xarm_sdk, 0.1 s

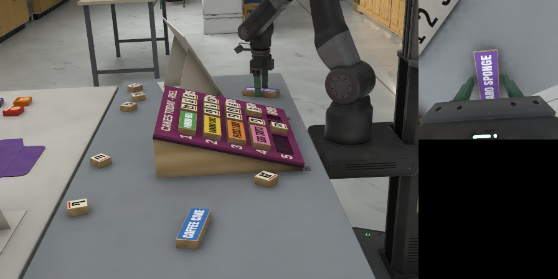R 310 -303 823, 0 0 -100, -40 -92 0, 66. Base. Camera 461 1640 1424, 2 -93 -38, -100 0 -5
arm.set_servo_cartesian([309.6, -302.9, 822.9, -179.9, 0.1, -23.7])
arm.set_gripper_position(511)
base.move(0.0, 0.0, 0.0)

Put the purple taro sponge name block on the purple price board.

arm.set_servo_cartesian([309.6, -302.9, 822.9, -179.9, 0.0, -23.7])
arm.set_gripper_position(264)
